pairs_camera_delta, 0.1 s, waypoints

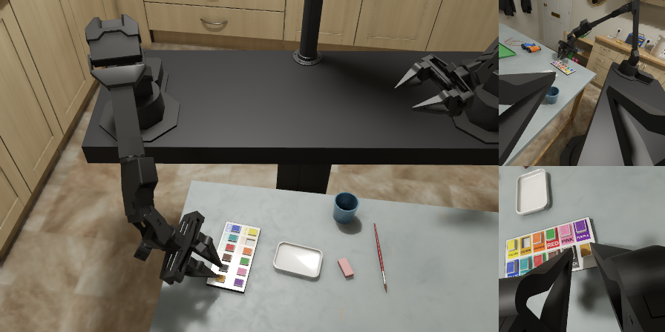R -71 212 971, 63 61 49, -23 74 -63, 23. L 338 -145 1010, -91 41 -5, -35 -70 62, 66. Camera 1709, 0 -66 -75

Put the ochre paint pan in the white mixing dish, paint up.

R: position x=+1 y=+14 z=+11 rotation rx=+0.0 ry=-0.1 rz=+0.1 | L: position x=+0 y=+0 z=+0 rotation rx=+0.0 ry=+0.2 rz=+0.0
